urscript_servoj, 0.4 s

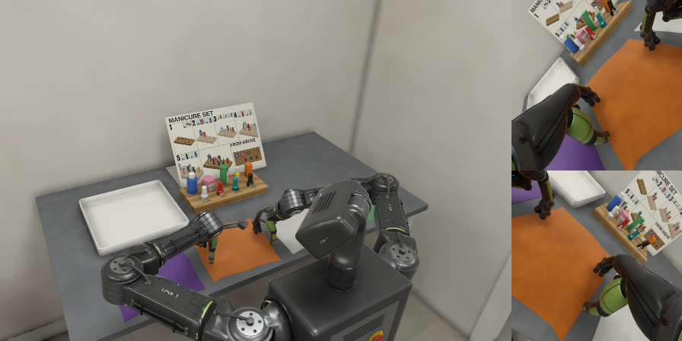R joints 97 43 -98 116 59 -72 73, 490 -119 39, -2 0 -100, 99 13 -2, 63, tips 15 8 125, 24 86 126, 6 86 125, -10 40 66, -21 39 59. L joints 95 39 -96 111 60 -67 64, 507 88 40, 0 1 -100, -96 28 0, 62, tips 15 -8 125, 24 -86 126, 6 -85 125, -10 -40 66, -22 -39 60. Torso joints 275. Base. Camera -419 518 967, 72 -46 -51, -52 -86 5
servoj([1.6940, 0.7455, -1.7078, 2.0287, 1.0264, -1.2530, 1.2733]) # right
rq_move(88) # right
set_thumb([0.015, 0.008, 0.125]) # right
set_index([0.024, 0.086, 0.126]) # right
set_middle([0.006, 0.086, 0.125]) # right
set_ring([-0.010, 0.040, 0.066]) # right
set_little([-0.021, 0.039, 0.059]) # right
servoj([1.6656, 0.6740, -1.6768, 1.9388, 1.0424, -1.1732, 1.1153]) # left
rq_move(89) # left
set_thumb([0.015, -0.008, 0.125]) # left
set_index([0.024, -0.086, 0.126]) # left
set_middle([0.006, -0.085, 0.125]) # left
set_ring([-0.010, -0.040, 0.066]) # left
set_little([-0.022, -0.039, 0.060]) # left
set_torso([0.275])
set_base([0.000, 0.000, 0.0000])

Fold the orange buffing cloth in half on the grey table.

servoj([1.6678, 0.7250, -1.7094, 1.9461, 1.0164, -1.2173, 1.2373]) # right
set_index([0.025, 0.086, 0.126]) # right
set_little([-0.022, 0.039, 0.059]) # right
servoj([1.6408, 0.6431, -1.6767, 1.8585, 1.0260, -1.1455, 1.0947]) # left
set_middle([0.006, -0.085, 0.126]) # left
set_ring([-0.010, -0.041, 0.066]) # left
set_little([-0.021, -0.039, 0.060]) # left
set_base([0.000, 0.000, 0.0001])
